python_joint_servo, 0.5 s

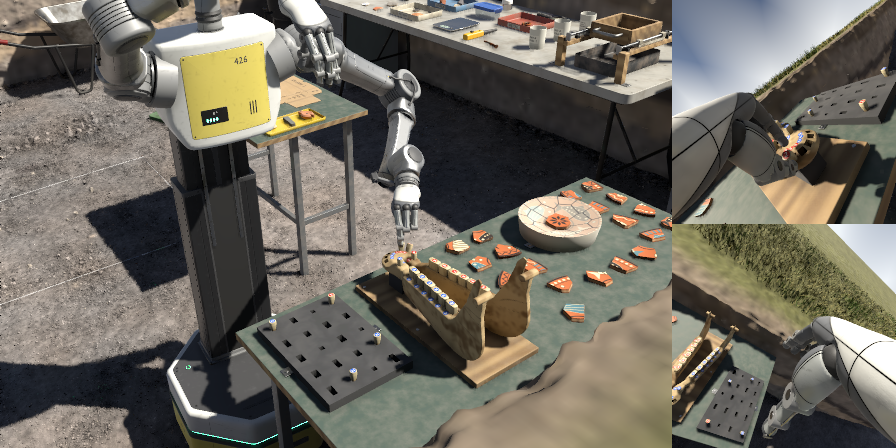R joints 117 38 -62 89 -96 101 -105, 529 56 604, 0 0 -100, 100 0 0, 104, tips 9 -10 133, 25 112 135, 7 113 135, -11 113 131. L joints -12 61 -33 120 -8 -10 53, 476 285 94, 40 -28 -87, -75 45 -49, 12, tips 15 -30 134, 16 -71 136, 7 -46 76, -11 -44 71. Torso joints 811. Base. Camera 1727 -537 1055, -76 39 -52, 48 88 -5
right.servo_j([2.040, 0.672, -1.086, 1.551, -1.670, 1.757, -1.835])
right.gripper.move(0.104)
right.move_thumb(0.009, -0.010, 0.133)
right.move_index(0.025, 0.112, 0.135)
right.move_middle(0.007, 0.113, 0.135)
right.move_ring(-0.011, 0.113, 0.131)
left.servo_j([-0.202, 1.064, -0.568, 2.097, -0.142, -0.168, 0.931])
left.gripper.move(0.012)
left.move_thumb(0.015, -0.030, 0.134)
left.move_index(0.016, -0.071, 0.136)
left.move_middle(0.007, -0.046, 0.076)
left.move_ring(-0.011, -0.044, 0.071)
torso.move(0.811)
base.move(0.000, 0.000, 0.000)

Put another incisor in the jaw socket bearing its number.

right.servo_j([2.040, 0.672, -1.087, 1.549, -1.670, 1.757, -1.837])
left.servo_j([-0.095, 1.011, -0.667, 2.267, -0.041, -0.512, 1.063])
left.move_thumb(0.016, -0.030, 0.134)
left.move_middle(0.006, -0.047, 0.080)
